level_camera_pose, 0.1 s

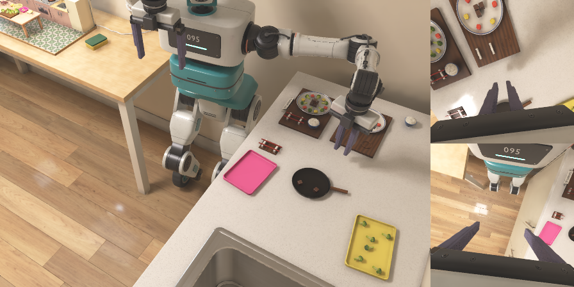R -164 713 1015, 0 100 0, 92 0 -40, 128. L 393 926 846, 0 100 1, 71 0 -71, 23. Base. Camera 991, 0 73 68, 100 0 0
R459678504500600500592500460128 L598732462500600501571500429023 B500500500

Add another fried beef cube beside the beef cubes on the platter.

L591731452500600500566500425023
